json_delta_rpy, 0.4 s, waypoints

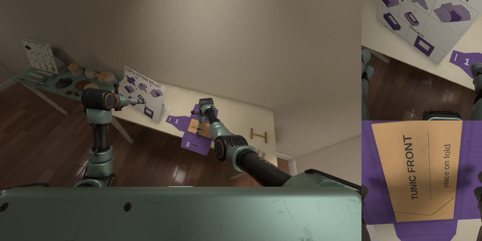R 584 -146 50, 1 0 -100, 94 -35 1, 126, tips 0 -80 142, 12 79 144, -12 79 144. L 547 269 342, 64 0 -77, 0 -100 0, 126, tips 0 75 145, 12 -74 147, -12 -74 147. Base. Head 0 57. Camera 124 1 818, 54 0 -84, 0 -100 0

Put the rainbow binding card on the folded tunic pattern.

{"right": {"position": {"x": -29.2, "y": -59.4, "z": 33.5}, "rotation": {"roll": 0.0, "pitch": 0.3, "yaw": -1.8}, "thumb": {"thumb_x": 0.0, "thumb_y": 0.1, "thumb_z": 0.0}, "index": {"index_x": 0.0, "index_y": 0.1, "index_z": -0.1}, "middle": {"middle_x": 0.0, "middle_y": 0.0, "middle_z": -0.1}}, "left": {"position": {"x": 0.2, "y": -0.1, "z": -0.1}}}
